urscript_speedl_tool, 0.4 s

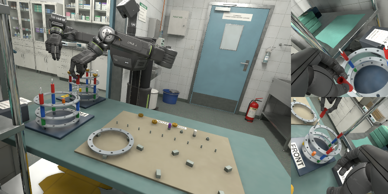R -439 140 859, 0 100 0, 19 0 -98, 30, tips 12 18 105, 20 61 105, 6 60 105, -8 34 55, -18 33 50. L -261 173 669, -16 98 9, 63 3 78, 6, tips 13 -29 104, 20 -47 105, 5 -49 105, -9 -36 47, -18 -35 43. Base. Camera 400, 4 33 94, 99 -13 0

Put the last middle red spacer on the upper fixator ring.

speedl(in_tool([0.000, 0.000, 0.000, 0.00, 0.00, 0.00]), a=5) # right
rq_move(160) # right
set_thumb([0.000, 0.000, 0.000]) # right
set_index([0.000, 0.000, 0.000]) # right
set_middle([0.000, 0.000, 0.000]) # right
set_ring([0.000, 0.000, 0.000]) # right
set_little([0.000, 0.000, 0.000]) # right
speedl(in_tool([-0.010, 0.001, 0.058, 0.00, 0.00, 0.00]), a=5) # left
rq_move(255) # left
set_thumb([0.000, 0.000, 0.000]) # left
set_index([0.000, 0.000, 0.000]) # left
set_middle([0.000, 0.000, 0.000]) # left
set_ring([0.000, 0.000, 0.000]) # left
set_little([0.000, 0.000, 0.000]) # left
set_base([0.000, 0.000, 0.000])
